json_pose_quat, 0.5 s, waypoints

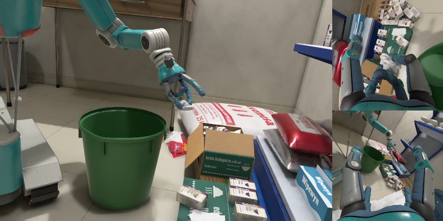R 446 -111 495, -21 97 -9, 96 19 -19, 126, tips 0 -73 123, 72 0 123, 0 72 123, -72 0 123. L 412 524 353, 62 15 -77, 21 -98 -2, 29, tips 0 21 124, 73 0 123, 0 -22 124, 17 0 79. Camera 970 23 567, -75 59 -31, 59 80 10
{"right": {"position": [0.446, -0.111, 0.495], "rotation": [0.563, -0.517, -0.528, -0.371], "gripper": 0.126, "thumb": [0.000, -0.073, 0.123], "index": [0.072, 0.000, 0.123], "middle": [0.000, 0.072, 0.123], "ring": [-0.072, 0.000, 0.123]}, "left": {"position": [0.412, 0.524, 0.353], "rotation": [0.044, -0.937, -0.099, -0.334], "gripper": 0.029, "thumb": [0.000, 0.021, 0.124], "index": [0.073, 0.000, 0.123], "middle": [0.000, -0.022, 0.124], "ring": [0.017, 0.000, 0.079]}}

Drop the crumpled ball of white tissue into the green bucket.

{"right": {"position": [0.446, -0.111, 0.496], "rotation": [0.561, -0.516, -0.529, -0.372]}, "left": {"position": [0.337, 0.455, 0.333], "rotation": [0.072, -0.902, -0.156, -0.397], "gripper": 0.014, "thumb": [0.000, 0.018, 0.123], "middle": [0.000, -0.018, 0.123], "ring": [0.018, 0.000, 0.080]}}
